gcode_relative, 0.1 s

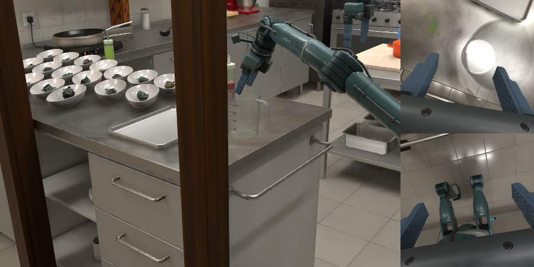R 440 -129 1208, 0 0 -100, 0 -100 0, 110. L 667 153 1091, 45 3 -89, 20 -98 7, 72. Camera -188 1338 1489, 62 -70 -36, -76 -65 -3

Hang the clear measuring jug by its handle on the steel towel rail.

T2 G91 G1 X0.3 Y0.7 Z0.1
